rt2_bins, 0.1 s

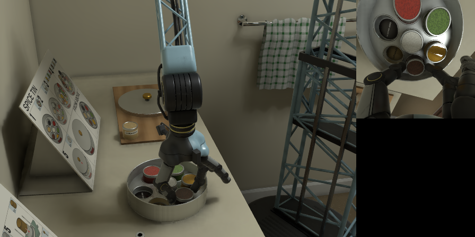R 695 63 55, -5 0 -100, -99 9 5, 45, tips 0 -36 176, 30 113 166, 0 33 178, -30 113 166. Camera 1235 704 711, -55 -69 -47, -78 62 2

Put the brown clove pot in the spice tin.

0 128 128 128 128 128 128 204 128 128 128 128 128 128 128 128 128 128 128 128
